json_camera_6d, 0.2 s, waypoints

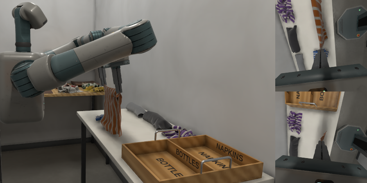R -89 -6 1258, 12 97 22, -91 20 -36, 2. L -192 -46 1493, 12 97 23, -91 20 -37, 2. Base. Camera 445, 4 -99 -16
{"right": {"position": [-0.089, -0.006, 1.258], "rotation": [0.395, 0.158, -0.905, -0.910, 0.199, -0.363], "gripper": 0.002}, "left": {"position": [-0.192, -0.046, 1.493], "rotation": [0.400, 0.160, -0.902, -0.908, 0.202, -0.366], "gripper": 0.002}, "base": [0.000, 0.000, 0.000]}

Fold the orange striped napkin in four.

{"right": {"position": [-0.067, 0.020, 1.273], "rotation": [0.395, 0.159, -0.905, -0.915, 0.152, -0.373], "gripper": 0.000}, "left": {"position": [-0.169, -0.020, 1.507], "rotation": [0.400, 0.158, -0.903, -0.913, 0.153, -0.378], "gripper": 0.000}, "base": [0.000, 0.000, 0.000]}
